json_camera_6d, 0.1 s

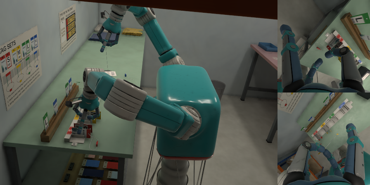R -155 -219 1179, -40 80 45, 91 38 15, 0, tips 0 -5 111, 76 0 122, 0 6 111, -81 0 120. L -222 104 1066, -27 75 60, -96 -28 -8, 13, tips 0 13 111, 93 0 111, 0 -13 111, -93 0 111. Base. Camera 788, 8 -88 -46
{"right": {"position": [-0.155, -0.219, 1.179], "rotation": [0.053, -0.466, 0.883, 0.913, 0.381, 0.147], "gripper": 0.000, "thumb": [0.000, -0.005, 0.111], "index": [0.076, 0.000, 0.122], "middle": [0.000, 0.006, 0.111], "ring": [-0.081, 0.000, 0.120]}, "left": {"position": [-0.222, 0.104, 1.066], "rotation": [-0.106, 0.597, -0.795, -0.956, -0.280, -0.083], "gripper": 0.013, "thumb": [0.000, 0.013, 0.111], "index": [0.093, 0.000, 0.111], "middle": [0.000, -0.013, 0.111], "ring": [-0.093, 0.000, 0.111]}, "base": [0.000, 0.000, 0.000]}

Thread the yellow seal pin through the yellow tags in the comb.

{"right": {"position": [-0.155, -0.219, 1.179], "rotation": [0.053, -0.466, 0.883, 0.913, 0.381, 0.147], "gripper": 0.000, "thumb": [0.000, 0.000, 0.107], "index": [0.077, 0.000, 0.122], "middle": [0.000, -0.002, 0.105], "ring": [-0.085, 0.000, 0.117]}, "left": {"position": [-0.222, 0.104, 1.066], "rotation": [-0.106, 0.597, -0.795, -0.956, -0.280, -0.083], "gripper": 0.013, "thumb": [0.000, 0.013, 0.111], "index": [0.097, 0.000, 0.108], "middle": [0.000, -0.013, 0.111], "ring": [-0.097, 0.000, 0.108]}, "base": [0.000, 0.000, 0.001]}
